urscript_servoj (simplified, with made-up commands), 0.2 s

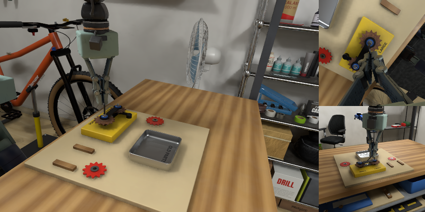R joints 5 20 21 104 -8 54 -116, 494 111 114, 5 3 -100, -69 -72 -6, 2. Torso joints 324. Base. Camera 825 -412 372, -26 88 -41, 94 33 10
servoj([0.0801, 0.3524, 0.3724, 1.8201, -0.1388, 0.9361, -2.0296])
rq_move(251)
set_torso([0.324])
set_base([0.000, 0.000, 0.0000])

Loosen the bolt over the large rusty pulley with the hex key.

servoj([0.0557, 0.3681, 0.3581, 1.7781, -0.1438, 0.9868, -1.9597])
rq_move(255)
set_base([0.000, 0.000, -0.0001])
